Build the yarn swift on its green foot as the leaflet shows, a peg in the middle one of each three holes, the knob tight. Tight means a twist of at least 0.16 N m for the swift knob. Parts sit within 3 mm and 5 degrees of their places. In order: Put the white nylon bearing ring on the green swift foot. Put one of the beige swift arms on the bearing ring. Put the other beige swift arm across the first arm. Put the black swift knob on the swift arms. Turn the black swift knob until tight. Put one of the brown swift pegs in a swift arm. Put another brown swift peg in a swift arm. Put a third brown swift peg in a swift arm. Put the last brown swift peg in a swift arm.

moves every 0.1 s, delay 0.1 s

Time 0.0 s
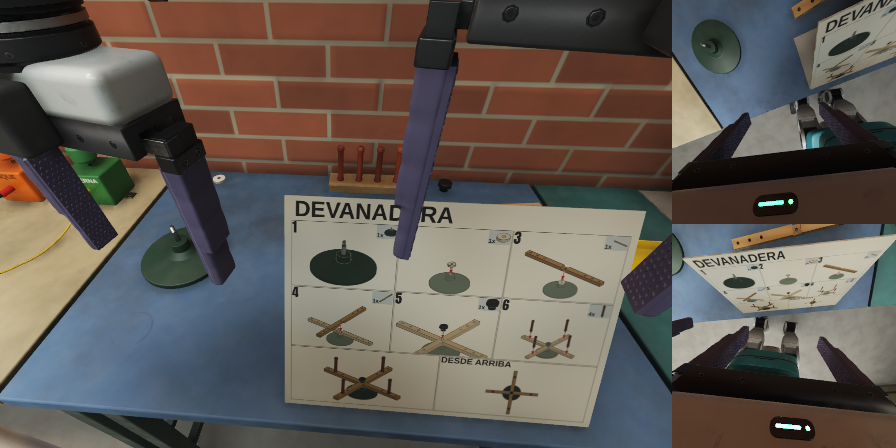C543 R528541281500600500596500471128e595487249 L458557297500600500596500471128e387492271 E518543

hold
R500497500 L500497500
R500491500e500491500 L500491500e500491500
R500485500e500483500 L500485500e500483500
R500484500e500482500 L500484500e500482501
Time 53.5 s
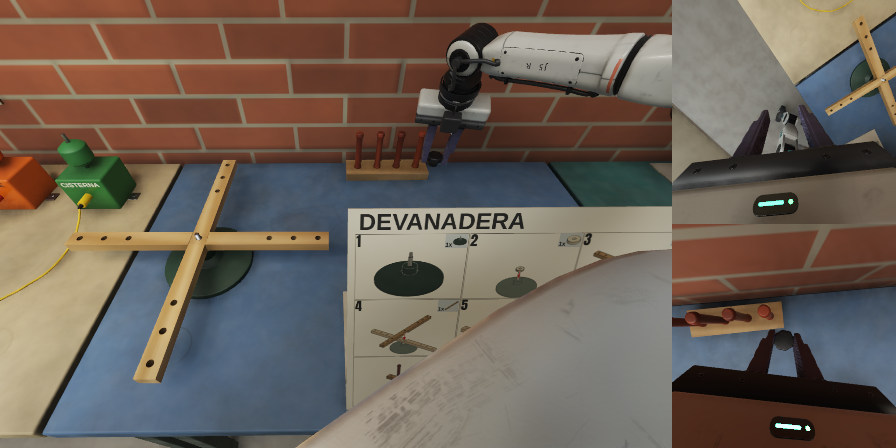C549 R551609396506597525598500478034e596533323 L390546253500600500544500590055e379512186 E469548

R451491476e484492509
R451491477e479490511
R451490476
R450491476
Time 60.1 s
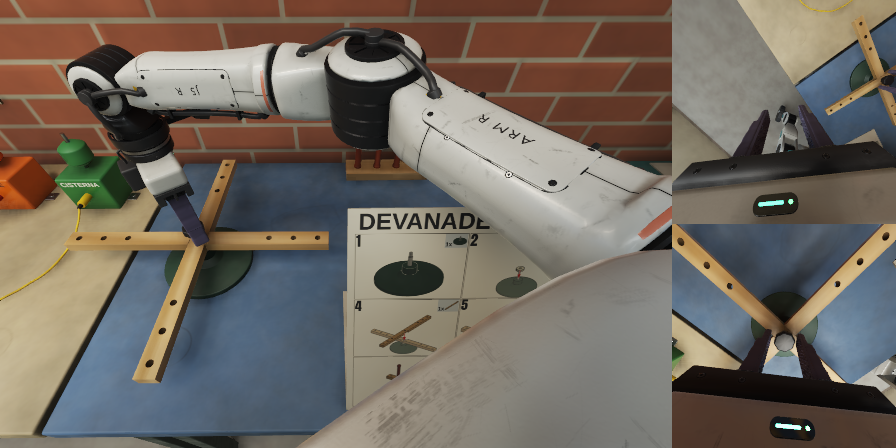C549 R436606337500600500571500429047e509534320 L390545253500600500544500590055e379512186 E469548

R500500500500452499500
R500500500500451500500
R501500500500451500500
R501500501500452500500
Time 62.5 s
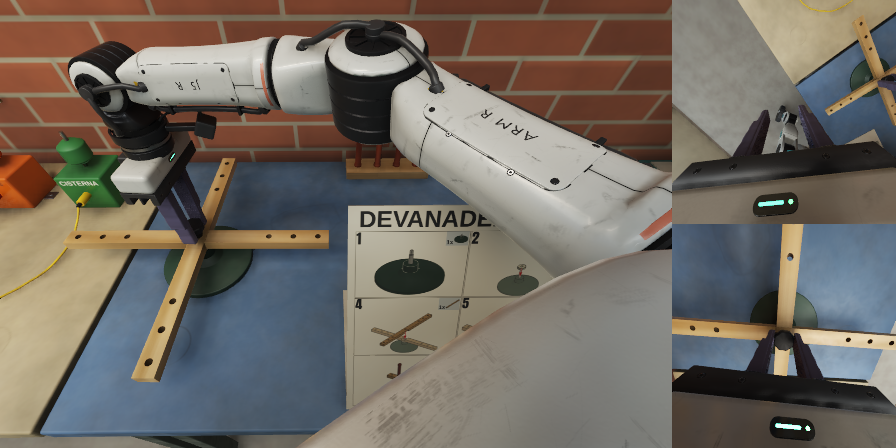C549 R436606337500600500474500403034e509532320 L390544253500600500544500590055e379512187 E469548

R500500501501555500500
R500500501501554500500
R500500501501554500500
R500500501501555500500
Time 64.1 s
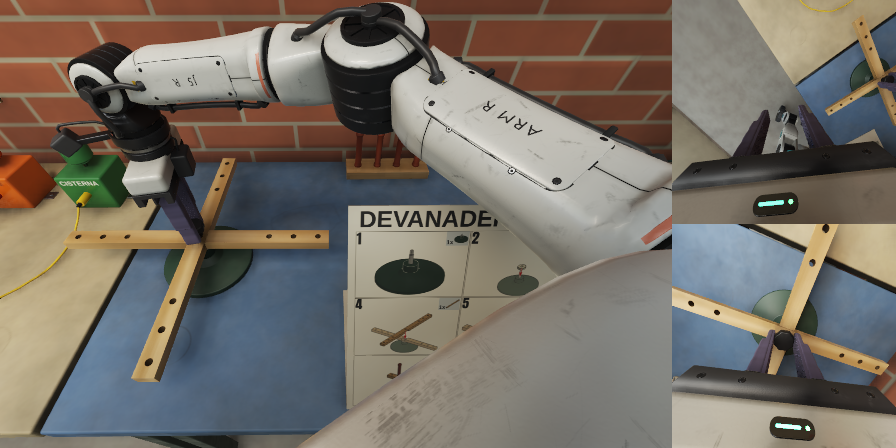C549 R436606337500600500479500598034e508529319 L390545253500600500544500590055e379512187 E469548

hold
hold
hold
R500500499500495500500
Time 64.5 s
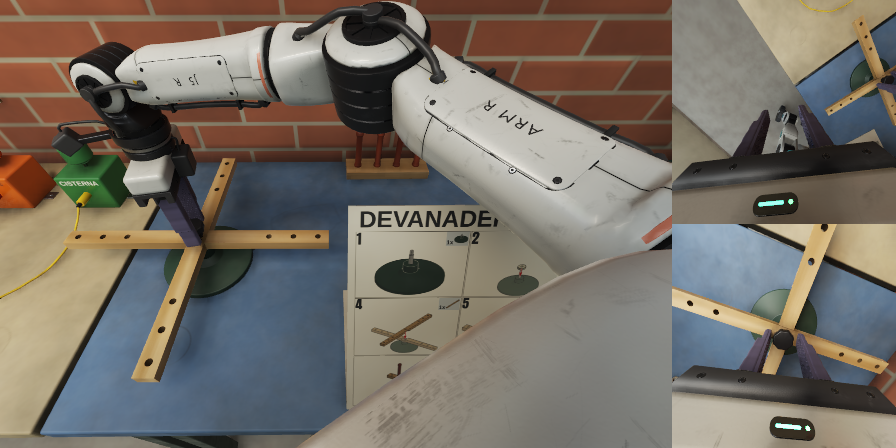C549 R436606337500600501479499598047e509529319 L390545253500600500544500590055e379512186 E469548

R499500499500476500500
R499500500500455500500
R500501500500446499500
R501500500500445499500
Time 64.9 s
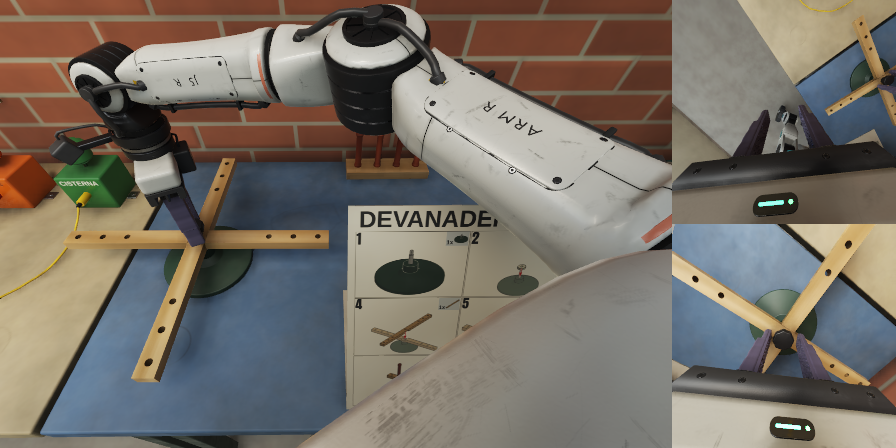C549 R436606337500600500438500578047e509530319 L390545253500600500544500590055e379512186 E469548

R500500499500444500500
R500500500500444500500
R500500500500444500500
R500500500500444500500
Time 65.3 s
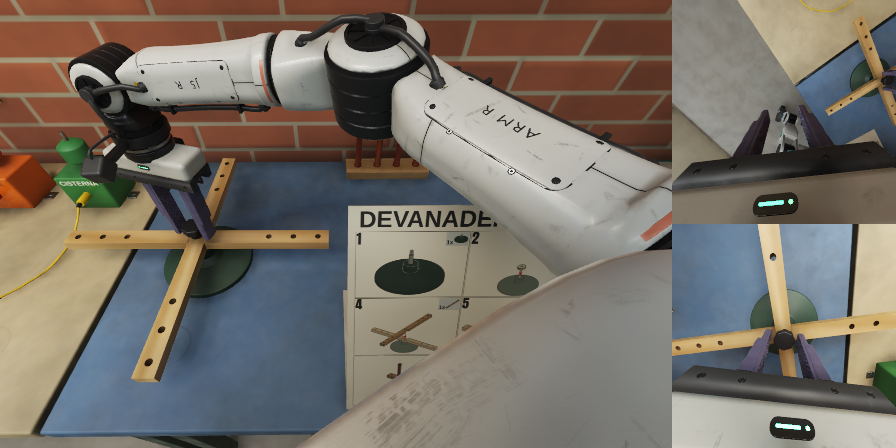C549 R436606337500600501400500506047e509531320 L390545253500600500544500590055e379512186 E469548

R500501500500444500500
R500500500500444500500
R500500500500444500500
R500500500500444500500
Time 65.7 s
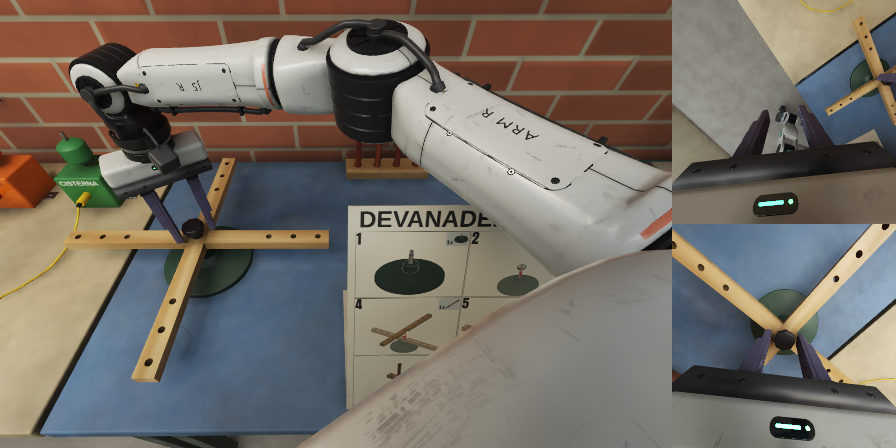C549 R436606337500600500430500429047e509532320 L390545253500600500544500590055e379512186 E469548

R500500500500444500500
R500500500500444500500
R500500500500445499500
R500500500500445499500
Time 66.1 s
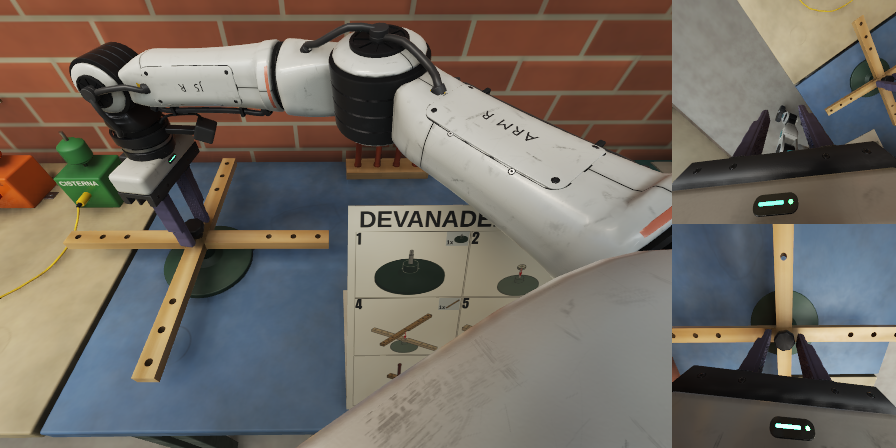C549 R436606337500600500507500400047e509533320 L390545253500600500544500590055e379512186 E469548

R499500500500444500500
R500500500500444500500e499497500
R500500500500444500500
R500500500500444500500
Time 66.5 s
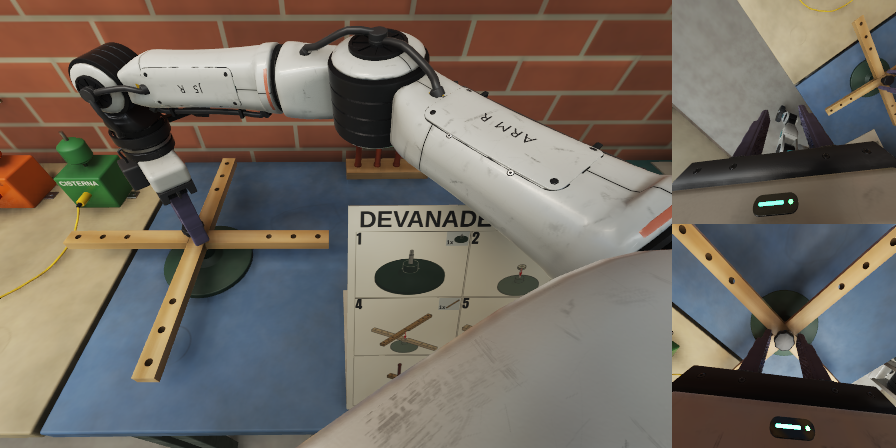C549 R436606337500600501579500439047e509533320 L390544253500600500544500590055e379512186 E469548

R500500500499444500500
R500500500500444499500
R500500500500444499500
R500500499500444500500
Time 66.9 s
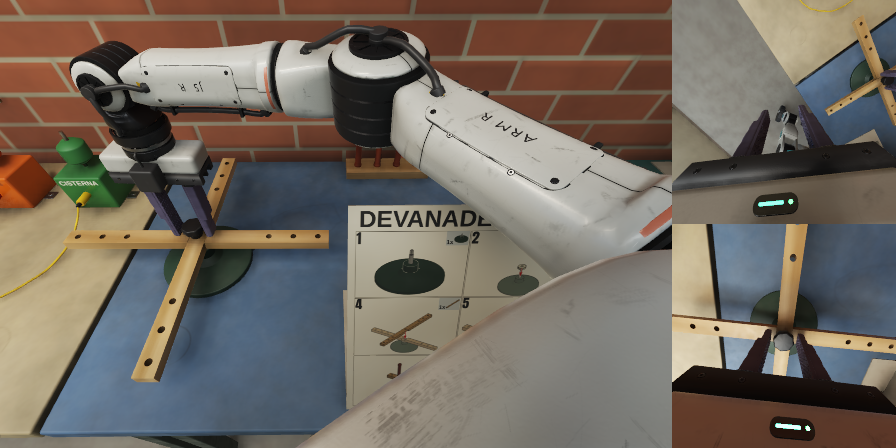C549 R436606337500600500598500519047e509534320 L390544253500600500544500590055e379512186 E469548

R500500500500444500500
R500500500500448500460
R500500500500468500460
R500500500500489500460
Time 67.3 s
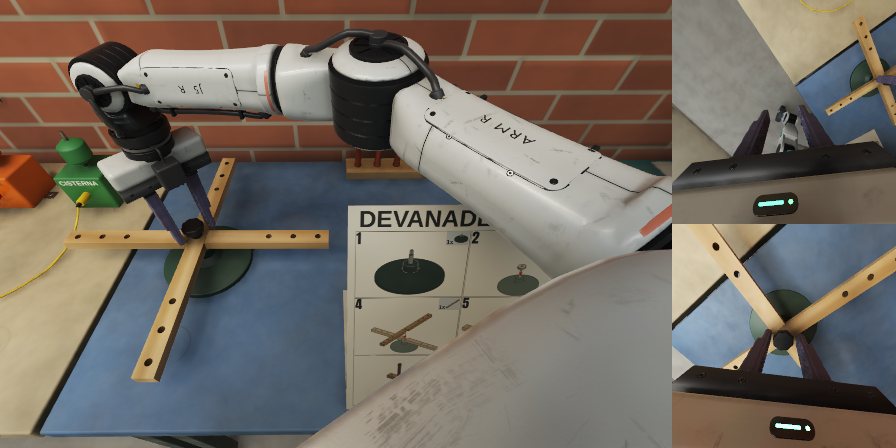C549 R436606337500600500557500582047e509535320 L390544253500600500544500590055e379512186 E469548

hold
R500500500500500500462
hold
R500500501500504500500
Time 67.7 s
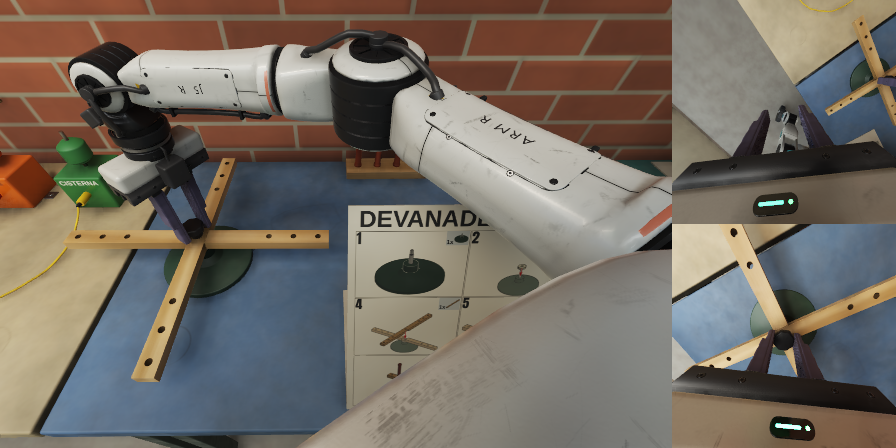C549 R436606337500600500553500585034e509535320 L390544253500600500544500590055e379512187 E469548

R500500501500524500500
R500500501501545500500
R500500501500554500500
R500500501500556500500
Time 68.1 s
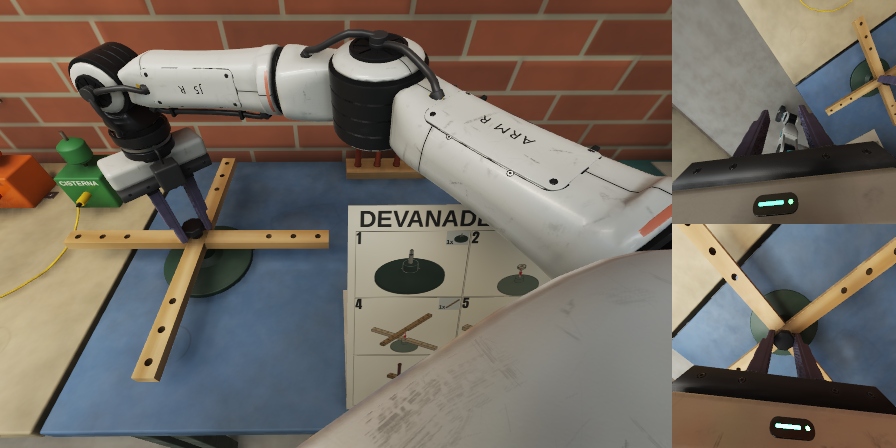C549 R436606337500600500585500553034e509534320 L390544253500600500544500590055e379512187 E469548

R500500501500556500500
R500500501500556500500
R500500501500556500500
R500500501500556500500
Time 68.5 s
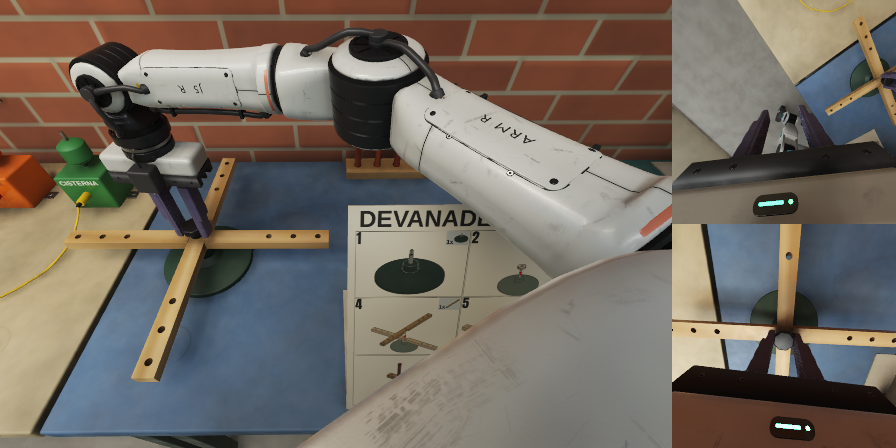C549 R436606337500600500596500471034e509534320 L390544253500600500544500590055e379512187 E469548

R500500501500556500500
R500500501500556500500
R500500501500556500500
R500500501500556500500
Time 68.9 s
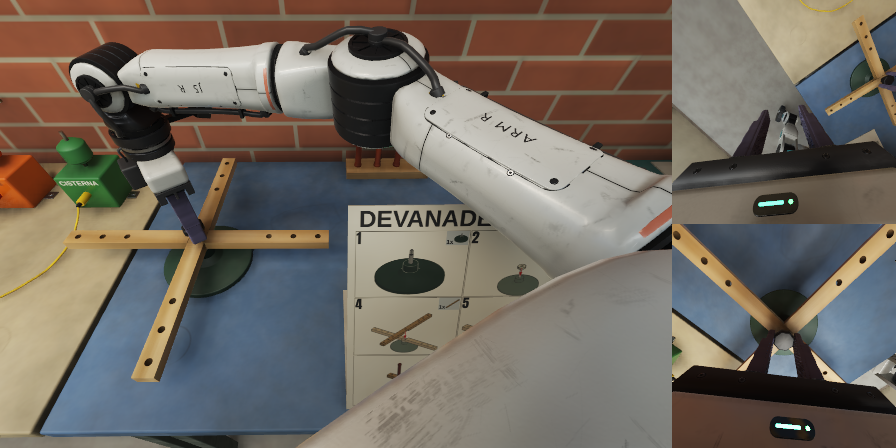C549 R436606337500600500551500414034e509534320 L390544253500600500544500590055e379512187 E469548

R500500501500556500500
R500500501500556500500
R500500501500556500500e499493499
R500500501500556500500
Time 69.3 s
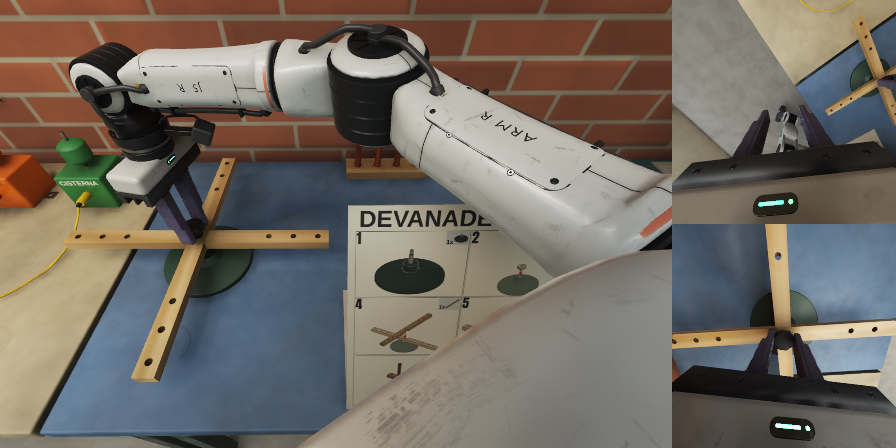C549 R436606337500600500460500408034e509532320 L390544253500600500544500590055e379511186 E469548

R500500501500556500500
R500500501500556500500
R500500501500556500500
R500500501500556500500
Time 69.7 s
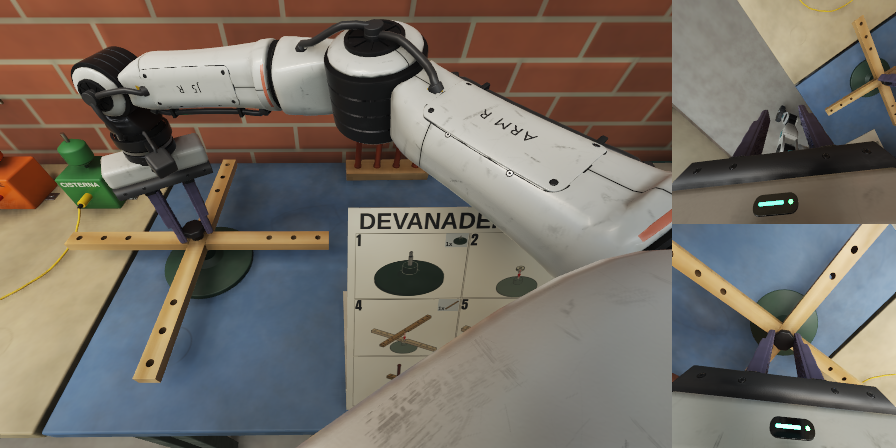C549 R436607337500600500409500459034e509532320 L390545253500600500544500590055e379512186 E469548

R500500501500556500500
R500500501500556500500
R500500501500556500500
R500500501500556500500
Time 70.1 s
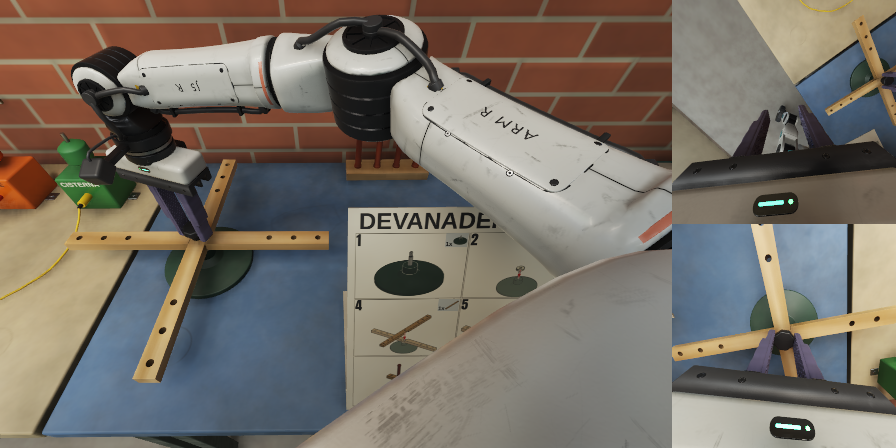C549 R436607337500600500414500551034e509531320 L390545253500600500544500590055e379512186 E469548

R500500501500556500500
R500500501501552500500
R500500501501533500500
hold
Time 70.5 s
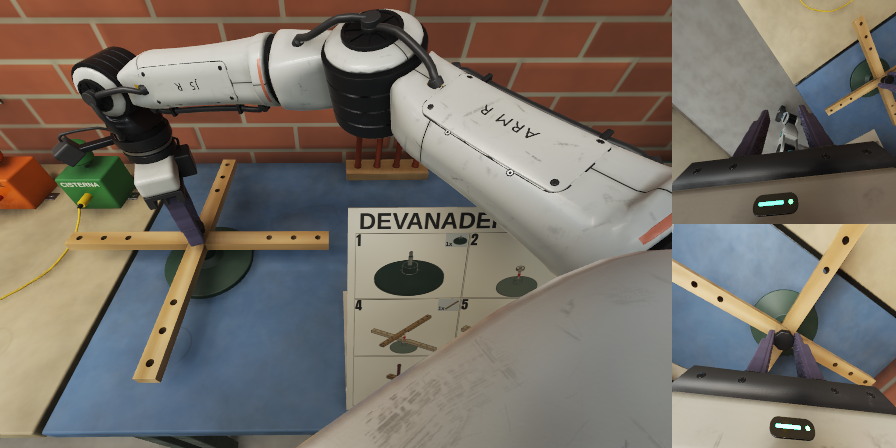C549 R436607337500600500474500597034e508530319 L390545253500600500544500590055e379512186 E469548

hold
R500500501500500500500
hold
hold
R500500501500499500513
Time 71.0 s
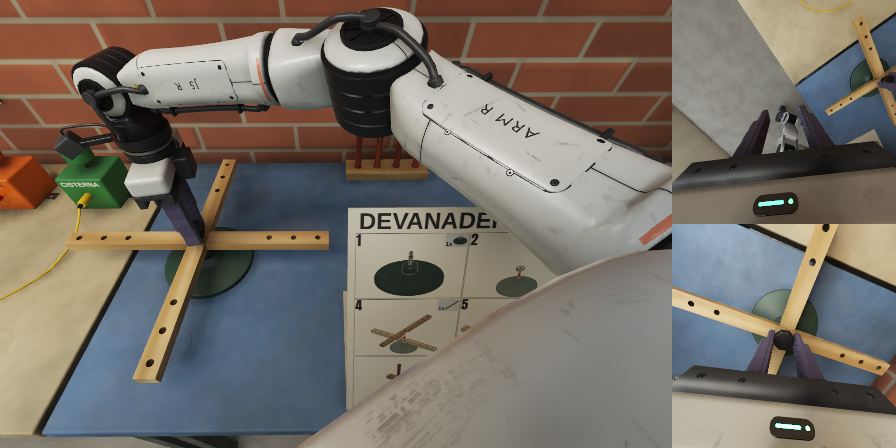C549 R436607337500600500479500598034e508530319 L390545253500600500544500590055e379512186 E469548

hold
hold
hold
R500500499500496500500
R500500499500476500500
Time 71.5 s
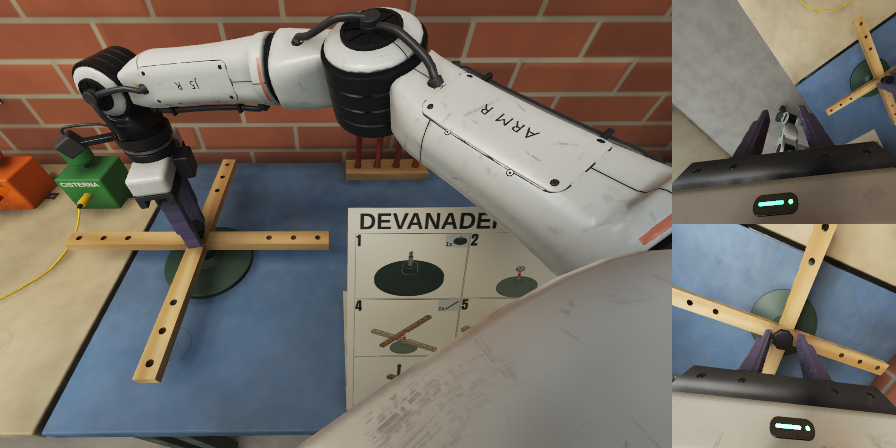C549 R436607337500600500476500597047e508530319 L390545253500600500544500590055e379512186 E469548

R500500500500455500500
R500501500500445500500
R500500500500443500500
R500500499500443500500
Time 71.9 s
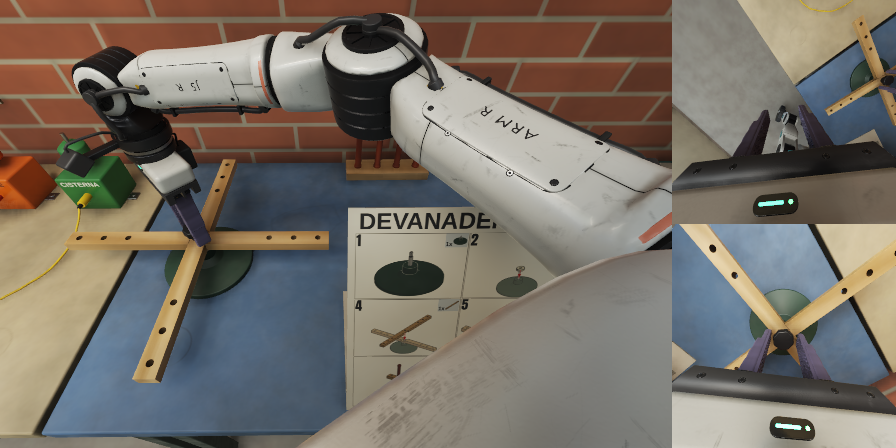C549 R436607337500600500416500554047e509531319 L390545253500600500544500590055e379512186 E469548

R500500500500444500500
R500500500500444500500
R500500500500443500500
R500500500500443500500
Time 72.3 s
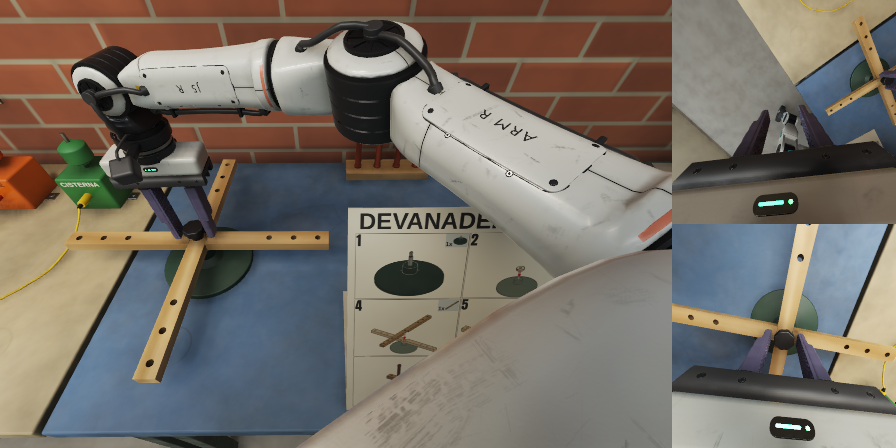C549 R436607337500600500404500472047e509532320 L390545253500600500544500590055e379512186 E469548

R500500500500444500500
R500500500500444500500
R500500500500443500500
R500500500500443500500
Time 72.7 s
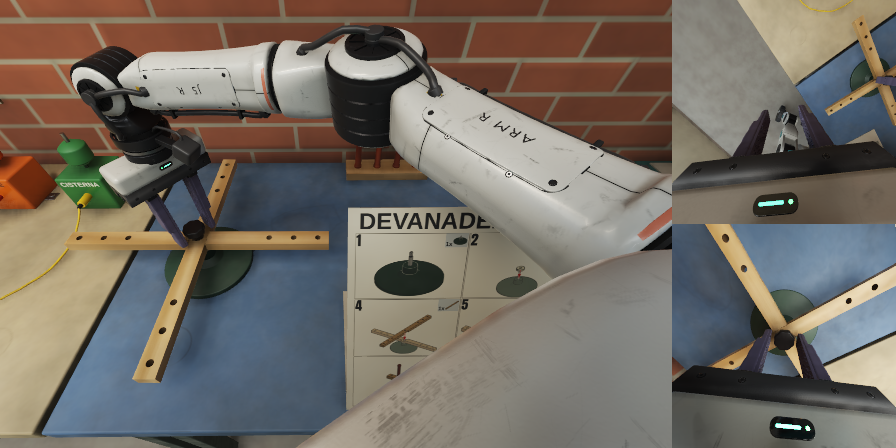C549 R436607337500600500458500409047e509533320 L390545253500600500544500590055e379512186 E469548

R500501500500443500500
R500501500500444500500
R500500500500444500500
R500499500500443500500
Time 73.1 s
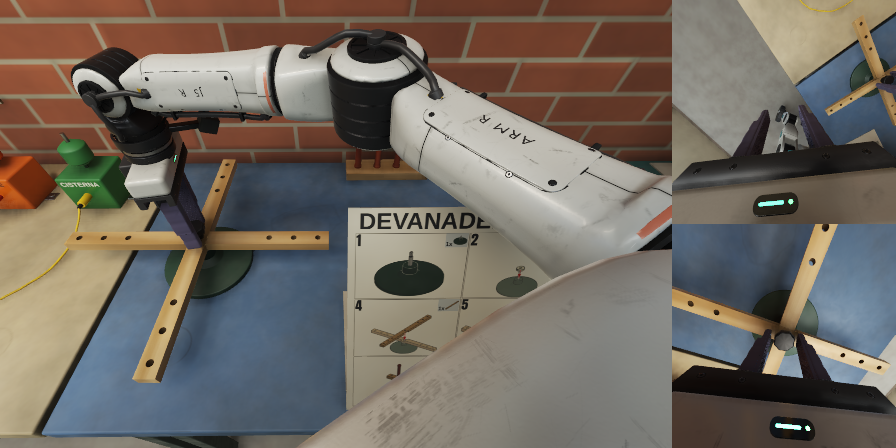C549 R436607337500600501541500409047e509534320 L390545253500600500544500590055e379512186 E469548

R500500500500443500500
R500500500500444500500
R500500500500444499500
R500500500500443499500
